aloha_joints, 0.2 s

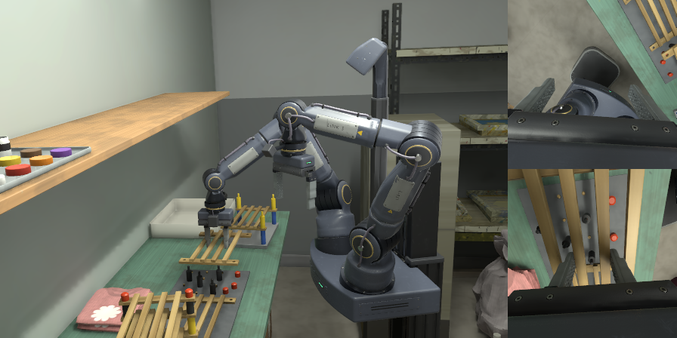R joints -45 43 -43 93 10 57 111, 488 -113 159, 0 0 -100, -95 30 0, 49. L joints -54 -12 -27 95 -23 104 54, 297 243 410, 0 0 -100, 50 -87 0, 110. Torso joints 565. Base. Camera 556 1429 793, -13 -96 -24, -99 14 -4
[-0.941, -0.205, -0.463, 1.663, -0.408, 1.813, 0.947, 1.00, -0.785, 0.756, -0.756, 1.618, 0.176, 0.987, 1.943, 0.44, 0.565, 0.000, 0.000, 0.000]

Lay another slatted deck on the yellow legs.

[-0.941, -0.205, -0.462, 1.664, -0.408, 1.813, 0.948, 1.00, -0.757, 0.645, -0.808, 1.713, 0.124, 0.969, 1.870, 0.35, 0.565, 0.000, 0.000, 0.000]
